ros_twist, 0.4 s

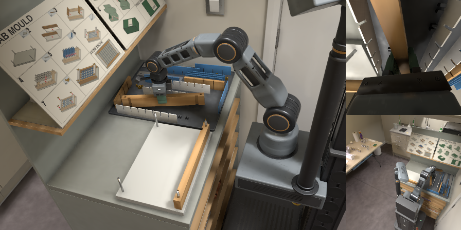R 566 -49 67, 0 0 -100, 30 -95 0, 24. Base. Camera 18 934 968, 34 -66 -67, -92 -37 -10

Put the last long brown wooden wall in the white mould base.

twist: {linear: {x: -0.012, y: 0.122, z: 0.170}, angular: {x: 0.00, y: 0.00, z: 0.55}}
gripper: {position: 0.000}
cmd_vel: {linear: {x: 0.000, y: 0.000}, angular: {z: 0.000}}
